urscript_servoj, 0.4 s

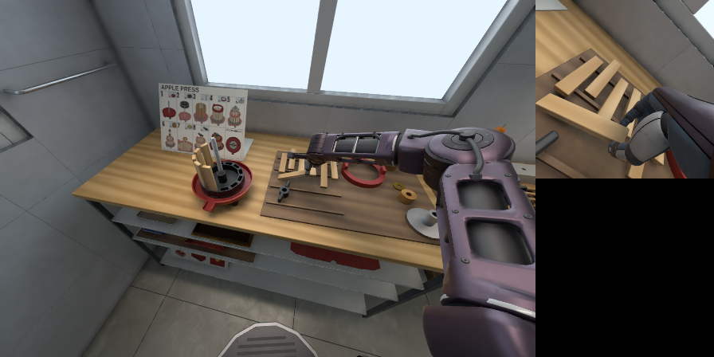R joints 101 34 -121 85 61 -53 83, 624 -174 71, 1 2 -100, 96 -27 0, 12, tips 13 22 104, 13 58 105, 5 37 59, -9 34 53, -18 33 48. Torso joints 601. Base. Camera 133 -6 525, 71 -3 -70, -4 -100 0
servoj([1.7628, 0.6006, -2.1164, 1.4891, 1.0665, -0.9267, 1.4558])
rq_move(216)
set_thumb([0.013, 0.022, 0.104])
set_index([0.013, 0.058, 0.105])
set_middle([0.005, 0.037, 0.059])
set_ring([-0.009, 0.034, 0.053])
set_little([-0.018, 0.033, 0.048])
set_torso([0.601])
set_base([0.000, 0.000, 0.0000])

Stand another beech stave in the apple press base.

servoj([1.8192, 0.5366, -2.0423, 1.4552, 1.1719, -0.9945, 1.4152])
rq_move(255)
set_thumb([0.013, 0.025, 0.104])
set_index([0.013, 0.056, 0.104])
set_middle([0.005, 0.037, 0.060])
set_ring([-0.009, 0.034, 0.052])
